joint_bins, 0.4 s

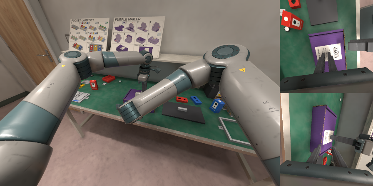R joints 110 -4 -112 119 51 -102 42, 599 69 112, 87 -13 -48, 48 -6 88, 47. L joints 105 20 -101 77 103 -86 -41, 703 94 96, 4 0 -100, -99 11 -4, 13. Torso joints 550. Base. Camera 143 19 492, 81 16 -57, 19 -98 0

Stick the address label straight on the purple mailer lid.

145 193 151 148 175 165 77 159 125 126 127 122 126 130 125 25 127 128 128 128
